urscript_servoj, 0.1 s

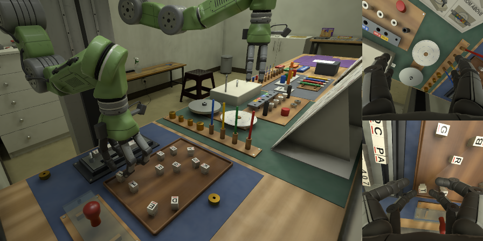R joints -12 -3 16 96 126 139 121, 436 -122 845, 0 -1 -100, 95 31 0, 46, tips 18 -31 131, 18 31 130, -18 21 147, -18 -21 147. L joints 23 -15 81 48 118 150 -140, 466 364 996, 0 0 -100, 57 -82 0, 126, tips 18 74 147, 18 -74 147, -18 -74 147, -18 74 147. Torso joints 773. Base. Camera 842 -270 1172, -69 57 -45, 65 76 -3
servoj([-0.2121, -0.0601, 0.2769, 1.6773, 2.2053, 2.4288, 2.1111]) # right
rq_move(163) # right
set_thumb([0.018, -0.031, 0.131]) # right
set_index([0.018, 0.031, 0.130]) # right
set_middle([-0.018, 0.021, 0.147]) # right
set_ring([-0.018, -0.021, 0.147]) # right
servoj([0.4073, -0.2657, 1.4051, 0.8426, 2.0645, 2.6142, -2.4436]) # left
rq_move(0) # left
set_thumb([0.018, 0.074, 0.147]) # left
set_index([0.018, -0.074, 0.147]) # left
set_middle([-0.018, -0.074, 0.147]) # left
set_ring([-0.018, 0.074, 0.147]) # left
set_torso([0.773])
set_base([0.000, 0.000, 0.0000])

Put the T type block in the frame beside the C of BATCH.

servoj([-0.2109, -0.0523, 0.2497, 1.6704, 2.2439, 2.3761, 2.1475]) # right
rq_move(162) # right
set_thumb([0.018, -0.031, 0.130]) # right
set_ring([-0.018, -0.020, 0.147]) # right
set_base([0.000, 0.000, -0.0002])
